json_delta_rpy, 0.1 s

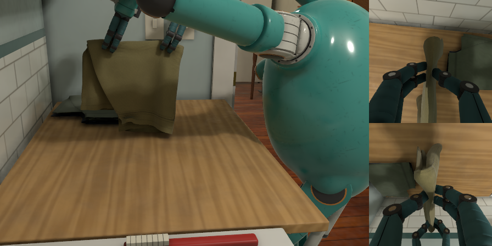R 358 277 269, 30 29 -91, -72 69 -2, 3, tips 0 -10 144, 12 10 146, -12 11 146. L 472 389 270, 31 29 -91, 72 -70 3, 5, tips 0 10 143, 12 -12 146, -12 -11 145. Base. Camera -319 1100 412, 56 -76 -33, -80 -60 2

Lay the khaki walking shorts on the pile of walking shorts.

{"right": {"grip": 0.00}, "left": {"grip": 0.00}, "base": {"forward": 1.8, "left": -2.8, "turn_left": -0.4}}
